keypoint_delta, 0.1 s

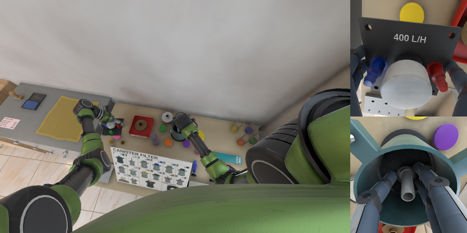R 33 883 363, -2 100 -5, 8 -4 -100, 26, tips 0 -27 154, 12 16 156, -12 16 157. L -407 873 378, 0 100 0, 100 0 -1, 113, tips 0 64 146, 12 -66 147, -12 -66 147. Base. Head -14 63. Camera 984, 0 89 45, 100 0 0

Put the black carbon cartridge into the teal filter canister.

R500500500500500504501500495t500496500i500500500m500500500 L500499500485499500515499500t500455500i500536502m500536502 B500500500 E500500
